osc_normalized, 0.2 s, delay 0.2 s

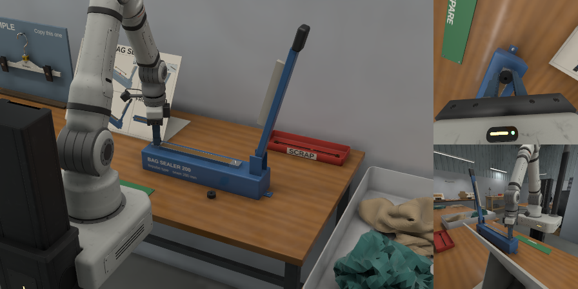R 471 58 898, -1 0 -100, 87 49 -1, 26. Base. Camera -928 -828 1803, 78 38 -49, 43 -90 -1

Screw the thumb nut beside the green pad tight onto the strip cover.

[0.001, 0.001, -0.002, -0.015, -0.001, -0.239, 0.69, 0.000, 0.000, 0.000]
